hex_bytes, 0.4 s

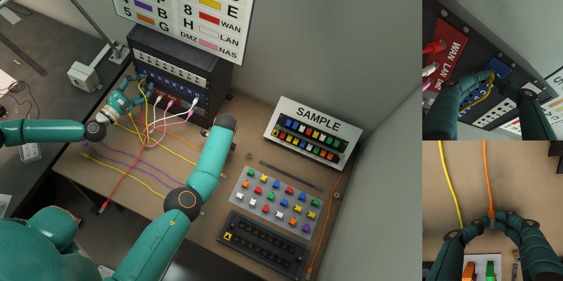R 72 1154 491, 0 100 0, 44 0 90, 7, tips 0 -13 146, 12 11 147, -12 11 147. L -197 969 690, 58 -7 81, -48 -83 27, 11, tips 0 6 144, 12 -12 143, -12 -32 147. Base. Camera 1171, 3 90 43, 100 -3 0

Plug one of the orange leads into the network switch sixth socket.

800800800800800800FFF8008008008008008008008008007FA7F47D680E8057F8FFF8008EA8488006BB8B780088F7FF800800801
